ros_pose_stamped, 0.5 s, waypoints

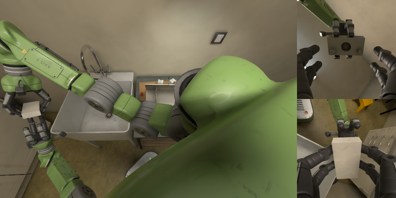R 549 158 444, -17 49 -86, 14 87 47, 41, tips 18 -28 146, 18 29 146, -18 29 146, -18 -28 146. L 541 191 395, 30 -42 86, 95 1 -32, 104, tips 18 60 147, 18 -60 147, -18 -60 147, -18 60 147. Base. Camera 86 -45 834, 39 -37 -84, -68 -73 0
right_pose: {position: {x: 0.5488, y: 0.1576, z: 0.4435}, orientation: {x: -0.046, y: -0.962, z: -0.247, w: 0.102}}
right_gripper: {position: 0.0412}
right_thumb: {thumb_x: 0.0184, thumb_y: -0.0280, thumb_z: 0.1459}
right_index: {index_x: 0.0184, index_y: 0.0292, index_z: 0.1461}
right_middle: {middle_x: -0.0184, middle_y: 0.0291, middle_z: 0.1461}
right_ring: {ring_x: -0.0184, ring_y: -0.0283, ring_z: 0.1462}
left_pose: {position: {x: 0.5413, y: 0.1913, z: 0.3955}, orientation: {x: 0.040, y: 0.266, z: -0.701, w: 0.660}}
left_gripper: {position: 0.1037}
left_thumb: {thumb_x: 0.0184, thumb_y: 0.0598, thumb_z: 0.1467}
left_index: {index_x: 0.0184, index_y: -0.0599, index_z: 0.1469}
left_middle: {middle_x: -0.0184, middle_y: -0.0597, middle_z: 0.1471}
left_ring: {ring_x: -0.0184, ring_y: 0.0597, ring_z: 0.1469}
base: {forward: 0.0000, left: 0.0000, turn_left: 0.000}

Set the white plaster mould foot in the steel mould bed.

right_pose: {position: {x: 0.5493, y: 0.1562, z: 0.4433}, orientation: {x: -0.046, y: -0.962, z: -0.249, w: 0.100}}
right_gripper: {position: 0.0265}
right_thumb: {thumb_x: 0.0184, thumb_y: -0.0002, thumb_z: 0.1343}
right_index: {index_x: 0.0184, index_y: -0.0111, index_z: 0.1277}
right_middle: {middle_x: -0.0184, middle_y: -0.0110, middle_z: 0.1280}
right_ring: {ring_x: -0.0184, ring_y: 0.0108, ring_z: 0.1280}
left_pose: {position: {x: 0.5386, y: 0.1854, z: 0.3921}, orientation: {x: 0.052, y: 0.271, z: -0.705, w: 0.653}}
left_gripper: {position: 0.1039}
left_thumb: {thumb_x: 0.0184, thumb_y: 0.0596, thumb_z: 0.1466}
left_index: {index_x: 0.0184, index_y: -0.0597, index_z: 0.1468}
left_middle: {middle_x: -0.0184, middle_y: -0.0595, middle_z: 0.1470}
left_ring: {ring_x: -0.0184, ring_y: 0.0595, ring_z: 0.1468}
base: {forward: 0.0001, left: 0.0002, turn_left: 0.000}
